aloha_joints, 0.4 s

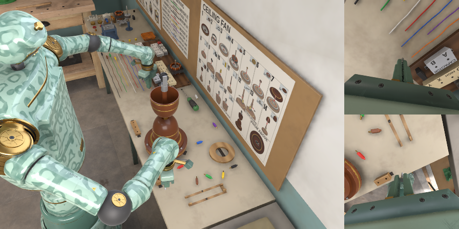R joints 68 29 -87 89 -141 96 32, 463 -133 103, 0 1 -100, 0 -100 -1, 10. L joints 45 61 -59 60 101 -80 -23, 431 550 52, 0 -1 -100, 66 75 -1, 2. Torso joints 415. Base. Camera 416 -781 1103, 8 71 -70, 99 -11 -1
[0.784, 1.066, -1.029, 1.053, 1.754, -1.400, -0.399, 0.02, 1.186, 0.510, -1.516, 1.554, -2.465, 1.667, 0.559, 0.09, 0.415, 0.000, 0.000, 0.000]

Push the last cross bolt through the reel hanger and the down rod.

[0.780, 1.072, -1.029, 1.063, 1.755, -1.396, -0.397, 0.00, 1.186, 0.513, -1.516, 1.562, -2.468, 1.669, 0.564, 0.00, 0.415, -0.014, -0.001, 0.069]
